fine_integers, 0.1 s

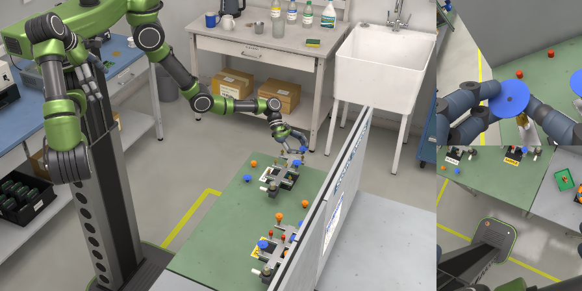R 234 -231 1605, 32 22 -92, 47 -88 -5, 126, tips 0 -75 146, 12 74 147, -12 74 147. L 646 494 990, 89 -3 -46, -23 -90 -38, 12, tips 0 17 145, 12 -16 146, -12 -7 146. Base. Camera 1125 -1133 2285, -39 70 -61, 88 47 -3
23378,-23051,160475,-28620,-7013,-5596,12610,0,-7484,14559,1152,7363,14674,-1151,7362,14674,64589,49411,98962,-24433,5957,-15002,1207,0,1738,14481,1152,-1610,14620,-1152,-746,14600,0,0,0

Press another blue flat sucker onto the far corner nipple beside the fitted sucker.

23383,-23047,160475,-28619,-7011,-5579,12610,0,-7483,14560,1151,7361,14675,-1152,7361,14675,64590,49398,98963,-24438,5954,-15000,0,0,1107,14259,1152,-1302,14504,-1151,104,14215,-6,-10,-2
